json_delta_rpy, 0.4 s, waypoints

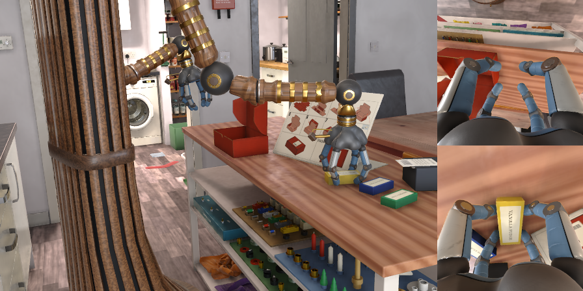R 493 -617 22, 6 8 -100, 98 16 7, 73, tips 0 -47 178, 45 0 178, 1 45 178, -46 -1 178. L 503 199 180, 16 -19 -97, -47 85 -24, 60, tips 0 40 179, 40 0 179, 0 -39 179, -39 0 179. Base. Camera -727 -1536 512, 59 77 -24, 79 -62 -5

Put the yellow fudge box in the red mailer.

{"right": {"position": {"x": -1.3, "y": 2.5, "z": 25.8}, "grip": 0.30, "thumb": {"thumb_x": 0.0, "thumb_y": 6.1, "thumb_z": -1.9}, "index": {"index_x": -8.1, "index_y": -4.1, "index_z": -3.1}, "middle": {"middle_x": -4.0, "middle_y": -8.1, "middle_z": -2.2}, "ring": {"ring_x": 8.9, "ring_y": 2.7, "ring_z": -2.9}}, "left": {"position": {"x": -0.2, "y": 0.1, "z": 0.0}, "thumb": {"thumb_x": 0.0, "thumb_y": -0.5, "thumb_z": 0.1}, "index": {"index_x": -0.4, "index_y": 0.0, "index_z": -0.1}, "middle": {"middle_x": 0.0, "middle_y": 0.1, "middle_z": 0.2}, "ring": {"ring_x": 0.1, "ring_y": -0.2, "ring_z": 0.2}}, "base": {"forward": 0.0, "left": 0.1, "turn_left": 0.0}}
